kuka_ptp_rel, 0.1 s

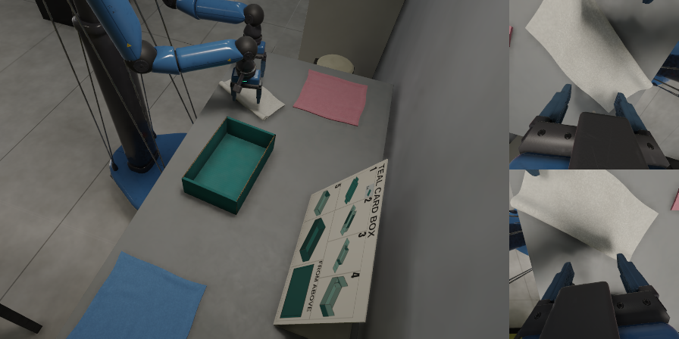R joints -32 7 89 5 -92 -69, 423 24 75, 2 12 -99, 98 20 4, 80. L joints -4 -10 108 5 -95 -74, 388 175 74, 5 -9 -99, -98 -20 -4, 80. Torso joints 789. Base. Camera 722 -900 934, -15 58 -80, 94 33 6

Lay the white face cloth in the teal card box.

R: PTP_REL {A1 -0.59, A2 -0.39, A3 0.25, A4 0.25, A5 0.44, A6 4.65}
L: PTP_REL {A1 0.40, A2 1.63, A3 -1.98, A4 0.50, A5 -0.58, A6 -4.25}
